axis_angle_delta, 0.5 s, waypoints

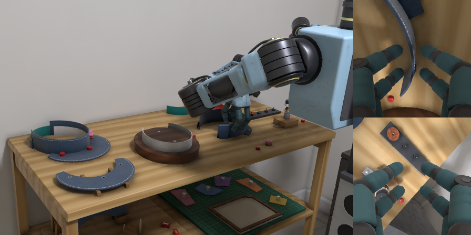R 492 -270 976, 38 -3 -93, 67 -69 29, 21, tips 19 -19 131, 19 19 131, -19 19 131, -19 -19 131. L 430 -1 847, 7 0 -100, -99 9 -7, 22, tips 19 19 131, 19 -20 131, -19 -19 131, -19 19 131. Base. Camera -548 987 1365, 75 -56 -34, -58 -81 5

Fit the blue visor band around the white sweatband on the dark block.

right position: 0.0 0.0 0.0; rotation: 0.03 -1.00 0.08 0.1; gripper: 2.1; thumb: 0.0 -0.1 0.0; index: 0.0 0.0 0.0; middle: 0.0 0.0 0.0; ring: 0.0 0.0 0.0
left position: 0.0 0.0 0.0; rotation: 0.23 0.14 -0.96 0.4; gripper: 0.5; thumb: 0.0 -1.0 0.0; index: 0.0 0.7 0.1; middle: 0.0 0.8 0.0; ring: 0.0 -0.8 0.0
base: 0.0 -0.1 0.0
